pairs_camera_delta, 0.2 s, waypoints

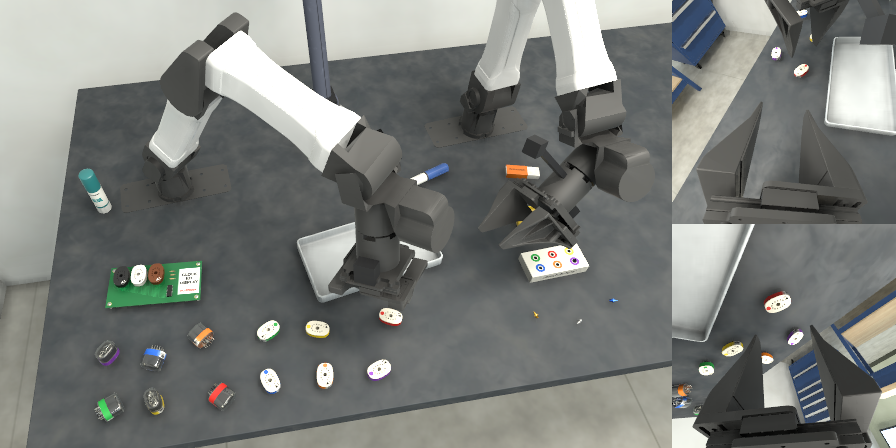R 80 99 841, 6 83 55, 90 19 -38, 56. L 232 13 829, -67 74 11, -41 -49 77, 46. Camera 820, -1 -58 -81

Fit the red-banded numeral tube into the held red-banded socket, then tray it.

R: position x=+16 y=+7 z=+12 rotation rx=-0.9 ry=-5.8 rz=+1.1 | L: position x=-7 y=+4 z=-1 rotation rx=+0.4 ry=+0.3 rz=+1.0 grip=+1
